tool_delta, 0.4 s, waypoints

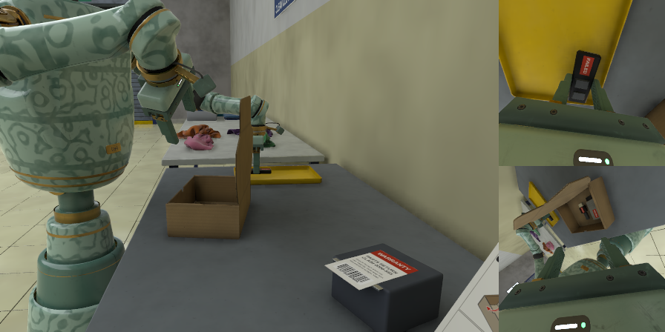R -129 76 700, 7 71 70, -32 68 -66, 70. L 23 305 1267, 0 100 -1, 0 -1 -100, 37. Base. Camera 353, 0 23 97, 100 0 0

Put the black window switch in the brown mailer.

R499500500 L470548441500500502490
